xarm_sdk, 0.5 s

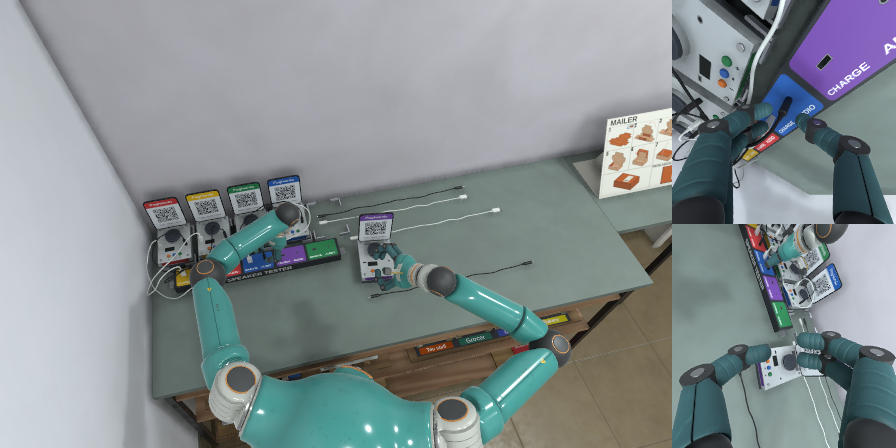R 497 -29 245, 45 70 -55, 77 1 64, 25, tips 0 -21 129, 12 20 131, -12 20 131. L 583 343 75, -7 41 -91, -58 -76 -30, 27, tips 0 21 145, 12 -21 147, -12 -25 147. Base. Camera -214 -42 1388, 59 10 -80, 16 -99 -1
right.set_servo_cartesian([497.3, -29.3, 244.6, 130.6, -32.1, 122.8])
right.set_gripper_position(166)
right.move_thumb(0.0, -21.3, 129.5)
right.move_index(11.5, 20.5, 130.6)
right.move_middle(-11.5, 20.4, 130.6)
left.set_servo_cartesian([583.1, 343.0, 74.6, -162.0, 17.0, -32.2])
left.set_gripper_position(183)
left.move_thumb(0.0, 21.4, 145.5)
left.move_index(11.5, -20.5, 146.6)
left.move_middle(-11.5, -25.3, 146.5)
base.move(0.0, 0.0, 0.0)

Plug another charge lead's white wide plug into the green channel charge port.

right.set_servo_cartesian([497.9, -29.6, 254.9, 130.6, -32.1, 122.8])
right.set_gripper_position(167)
right.move_index(11.5, 20.7, 130.5)
right.move_middle(-11.5, 20.0, 130.5)
left.set_servo_cartesian([602.3, 330.3, 114.0, -162.0, 16.9, -32.2])
left.set_gripper_position(164)
left.move_thumb(0.0, 21.1, 145.4)
left.move_index(11.5, -20.6, 146.5)
left.move_middle(-11.5, -20.1, 146.5)
